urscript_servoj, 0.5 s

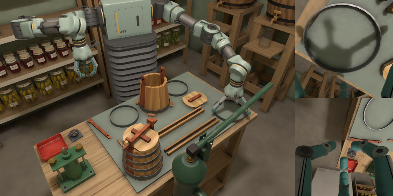R joints 108 62 -93 126 -116 118 -160, 383 -289 259, 1 0 -100, 100 9 1, 34, tips 0 -25 146, 21 13 147, -21 13 146. L joints 79 32 -91 36 -118 94 -110, 639 393 46, 0 0 -100, 7 -100 0, 142, tips 0 99 136, 86 -50 136, -86 -50 136. Torso joints 379. Base. Camera 1348 -241 856, -74 19 -65, 29 96 -4
servoj([1.8809, 1.0773, -1.6168, 2.1927, -2.0212, 2.0533, -2.7941]) # right
rq_move(195) # right
set_thumb([0.000, -0.025, 0.146]) # right
set_index([0.021, 0.013, 0.147]) # right
set_middle([-0.021, 0.013, 0.146]) # right
servoj([1.3776, 0.5538, -1.5823, 0.6251, -2.0674, 1.6379, -1.9155]) # left
rq_move(0) # left
set_thumb([0.000, 0.099, 0.136]) # left
set_index([0.086, -0.050, 0.136]) # left
set_middle([-0.086, -0.050, 0.136]) # left
set_torso([0.379])
set_base([0.000, 0.000, 0.0000])

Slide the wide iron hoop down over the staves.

rq_move(194) # right
set_index([0.022, 0.013, 0.147]) # right
servoj([1.3792, 0.5437, -1.5832, 0.5954, -2.0642, 1.6371, -1.9354]) # left
set_thumb([0.000, 0.099, 0.135]) # left
set_index([0.086, -0.050, 0.135]) # left
set_middle([-0.086, -0.050, 0.135]) # left
set_base([0.000, 0.000, -0.0002])
